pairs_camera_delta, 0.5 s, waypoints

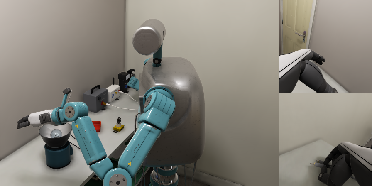R 50 -2 2071, -8 40 91, 100 0 8, 0, tips 17 35 107, 19 54 109, 6 45 62. L -404 106 1106, -46 19 87, 85 -18 49, 96, tips 15 12 123, 21 -106 124, 4 -106 125. Base. Camera 878, 4 -91 -41

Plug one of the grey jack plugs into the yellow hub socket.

R: position x=-18 y=+1 z=-69 rotation rx=+1.6 ry=-12.3 rz=-5.1 grip=+1 thumb thumb_x=+2 thumb_y=+13 thumb_z=-8 index index_x=+3 index_y=-13 index_z=-9 middle middle_x=+0 middle_y=+0 middle_z=+0 | L: position x=+0 y=+0 z=+0 | base forward=+0 left=+0 turn_left=+0.0
